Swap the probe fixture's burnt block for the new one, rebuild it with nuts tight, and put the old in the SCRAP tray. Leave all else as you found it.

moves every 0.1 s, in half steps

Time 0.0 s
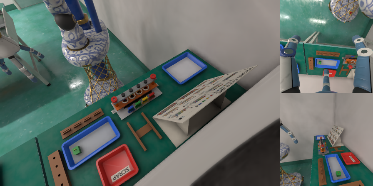C558 R374597345500600499598500519142t500418647i571541647m429541647e384519424

hold
B502500502
B507501507
B514502515
B522503522
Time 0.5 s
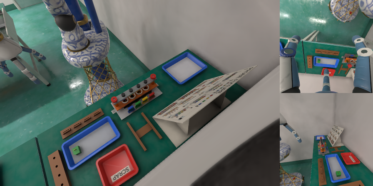C558 R379597341500600499597500523142t500418647i571541647m429541647e386519421

B528504528
B533505534
B537506539
B541507541
B543507544
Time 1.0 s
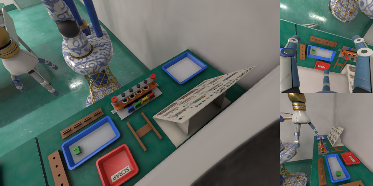C558 R403597323500600499593500536142t500418647i571541647m429541647e398519405

B544507545
B544507545
B542507543
B539506540
B535506536
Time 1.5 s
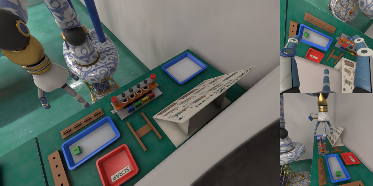C558 R434597307500600499586501550142t500418647i571541647m429541647e416519387

B529505530
B524503524
B518502517
B510501510
hold
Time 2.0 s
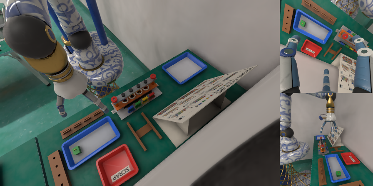C558 R448597302500600499583501556142t500418647i571541647m429541647e426519380

hold
hold
hold
hold
R501502504500514500500t500502500i499499500m501499500
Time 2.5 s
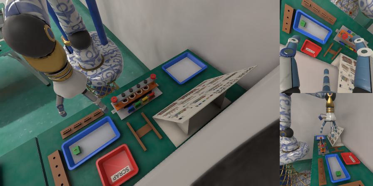C558 R448597303500600499584500555142t500418647i571541647m429541647e426519380

R504506507502532501500t500507500i494497500m506497500
R505510510502552501500t500512500i490494500m510494500
R506512514500568500500t500511500i490495500m510495500
R508514517500574500500t500509500i491495500m509495500
R508514517500578500500t500506500i491495500m509495500
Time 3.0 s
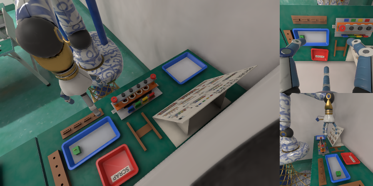C558 R450600306500600500600500501117t500433647i558534647m442534647e426518381

R508516517500580500500t500504500i491494500m509494500
R510514517500580500500t500505500i491495500m509494500
R509514519502578501500t500507500i491495500m509495500
R508514517502580501500t500508500i491495500m510495500
R508516517500580500500t500508500i491494500m510495500
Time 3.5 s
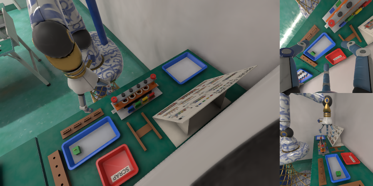C558 R452605311500600500573500432090t500443647i544526647m456525647e426518383

R508516517500578500500t500508500i490494500m510494500
R509514519500578500500t500508500i490494500m510494500
R508514517500580500500t500508500i489494500m511494500
R507514519500580500500t500509500i489494500m510494500
R508514517500580500500t500512499i495497499m505497499
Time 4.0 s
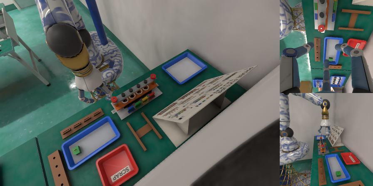C558 R454609316500600500507500400058t500456647i529517647m471517647e425517386

R510514517500580500500t500512499i495497499m504497499
R510516517500580500500t500512500
R508516517500580500500t500509498i485491495m515491495
R507514519502580501500t500501500i499500500m501500500
R507514519500580500500t500503500i498499500m502499500
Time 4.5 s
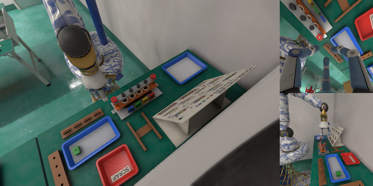C558 R457613320500600500436500423037t500469646i521512645m479512645e425517387

R508514517500580500500t500500501i506504502m494504502
R510514517500578500500i504502501
R510518517499578502500
R507524519499580502500
R508530517500580500500
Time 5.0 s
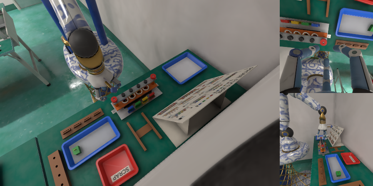C558 R459619325500600500401500487043t500470646i526515646m475515646e425517388

R508546515500574500500
R506560514500562500500
R504556509500540500500
R501542504498518499500
R499522502
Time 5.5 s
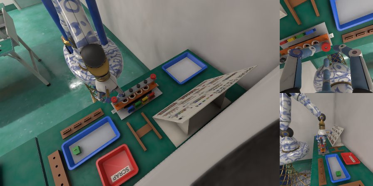C558 R460632328500600500404500527043t500470646i526515646m475515646e430518384

hold
hold
hold
R500506500500510500500
R501512502500518500500
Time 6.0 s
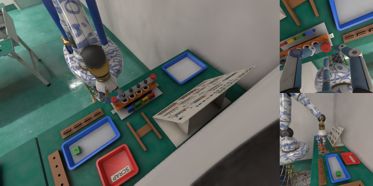C558 R460633328500600500405500532043t500470646i526515646m475515646e431518384

R501520502500520500500
R499526502500516500500
R500526500500510500500
R500524500
R498514499
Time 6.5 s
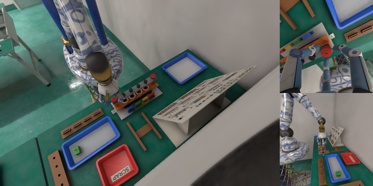C558 R460639328500600500409500541043t500470646i526515646m475515646e435520381

R498504499
hold
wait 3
Rt500505500i496498500m504497500
Rt500511500i491495500m509495500
Rt500512500i490494500m509494500
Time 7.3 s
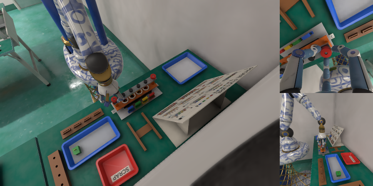C558 R460640328500600500409500541031t500477647i521512646m480512646e435520380

Rt500511500i490494500m510494500
Rt500502498i498498498m502499498
R499502502t500507495i491494494m507496495
Rt500512493i485491490m514492491
Rt500509496i490494495m508495496
